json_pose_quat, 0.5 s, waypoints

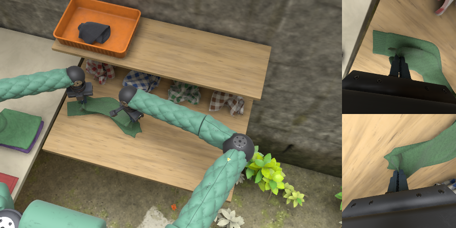R 726 73 81, 0 0 -100, 51 86 0, 3. L 752 328 81, -1 0 -100, 40 -92 0, 4. Base. Camera -19 -317 1705, 45 13 -89, 28 -96 1
{"right": {"position": [0.726, 0.073, 0.081], "rotation": [0.000, -0.265, -0.964, 0.001], "gripper": 0.003}, "left": {"position": [0.752, 0.328, 0.081], "rotation": [0.001, -0.979, -0.202, 0.004], "gripper": 0.004}, "base": [0.000, 0.000, 0.000]}

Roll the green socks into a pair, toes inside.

{"right": {"position": [0.741, 0.123, 0.064], "rotation": [-0.002, -0.264, -0.964, -0.001], "gripper": 0.001}, "left": {"position": [0.766, 0.378, 0.063], "rotation": [0.002, -0.979, -0.202, 0.003], "gripper": 0.006}}
